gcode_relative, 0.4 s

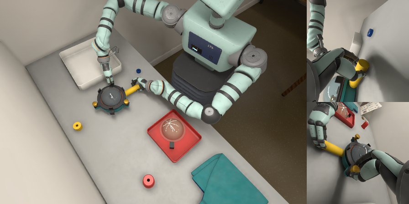R 497 -323 89, -1 -2 -100, 62 79 -2, 19, tips 13 24 104, 18 55 105, 3 55 106. L 411 -214 23, 36 -39 -84, 19 92 -35, 25, tips 12 -21 104, 17 -58 105, 2 -59 105. Base. Camera 816 268 979, -37 -31 -88, -66 75 1

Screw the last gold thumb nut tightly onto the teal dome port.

T1 G91 G1 X0.7 Y1.4 Z-0.6 A0.3 B0.2 C-38.9 S3.9
T2 G91 G1 X0.0 Y0.0 Z0.0 A0.0 B0.0 C0.0 S10.5
